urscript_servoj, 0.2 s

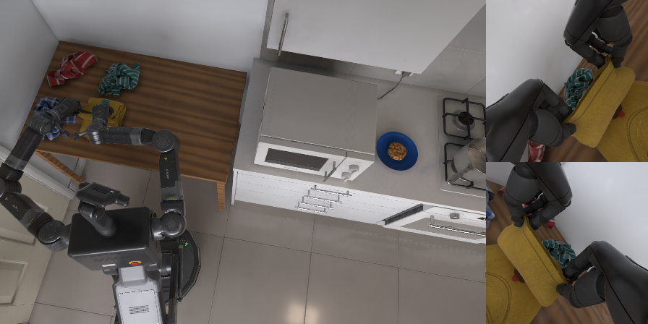R joints 110 3 -99 82 44 -74 77, 630 90 925, 36 -10 -93, 92 20 34, 0, tips 16 37 124, 22 52 126, 6 50 126, -12 47 122, -28 49 110. L joints 86 50 -65 90 77 -47 -7, 663 207 927, 37 -10 -93, -69 64 -34, 1, tips 13 -35 124, 21 -52 126, 1 -52 126, -13 -46 122, -27 -49 110. Torso joints 178. Base. Camera -193 -400 2441, 33 -8 -94, -11 -99 5
servoj([1.9276, 0.0447, -1.7238, 1.4346, 0.7612, -1.2947, 1.3404]) # right
rq_move(255) # right
set_thumb([0.016, 0.037, 0.124]) # right
set_index([0.022, 0.052, 0.126]) # right
set_middle([0.006, 0.050, 0.126]) # right
set_ring([-0.012, 0.047, 0.122]) # right
set_little([-0.028, 0.049, 0.110]) # right
servoj([1.5053, 0.8706, -1.1308, 1.5626, 1.3494, -0.8179, -0.1301]) # left
rq_move(251) # left
set_thumb([0.013, -0.035, 0.124]) # left
set_index([0.021, -0.052, 0.126]) # left
set_middle([0.001, -0.052, 0.126]) # left
set_ring([-0.013, -0.046, 0.122]) # left
set_little([-0.027, -0.049, 0.110]) # left
set_torso([0.178])
set_base([0.000, 0.000, 0.0000])

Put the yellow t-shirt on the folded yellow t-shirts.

servoj([1.9014, 0.0420, -1.7341, 1.4703, 0.7410, -1.3138, 1.3800]) # right
rq_move(254) # right
set_thumb([0.019, 0.073, 0.105]) # right
set_index([0.019, 0.027, 0.114]) # right
set_middle([0.005, 0.038, 0.120]) # right
servoj([1.4828, 0.9108, -1.1613, 1.6117, 1.3420, -0.7862, -0.1046]) # left
rq_move(255) # left
set_thumb([0.020, -0.074, 0.104]) # left
set_index([0.018, -0.027, 0.114]) # left
set_middle([0.005, -0.040, 0.119]) # left
set_ring([-0.013, -0.047, 0.122]) # left
